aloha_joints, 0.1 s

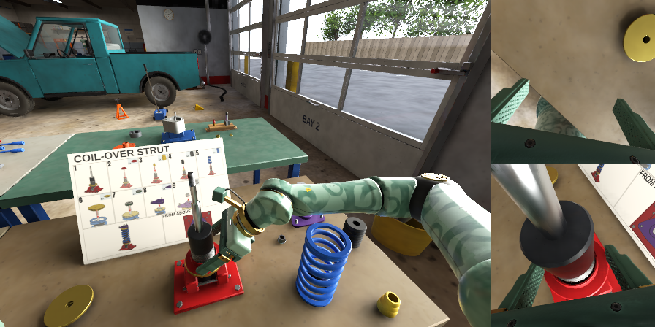R joints 82 61 -79 122 -117 47 -13, 529 -137 104, 37 63 -69, 87 -50 0, 80. L joints 119 53 -103 113 127 -101 112, 501 239 138, 0 0 -100, 35 -94 0, 110. Torso joints 177. Base. Head -33 30. Camera 219 -49 514, 73 -47 -50, -54 -84 0
[2.073, 0.919, -1.793, 1.981, 2.215, -1.769, 1.948, 1.00, 1.438, 1.072, -1.373, 2.130, -2.049, 0.829, -0.224, 0.73, 0.177, 0.000, 0.000, 0.000, -0.568, 0.518]

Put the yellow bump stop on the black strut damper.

[2.073, 0.919, -1.793, 1.981, 2.214, -1.768, 1.948, 1.00, 1.446, 1.090, -1.367, 2.144, -2.032, 0.837, -0.234, 0.73, 0.177, 0.000, 0.000, 0.000, -0.567, 0.518]
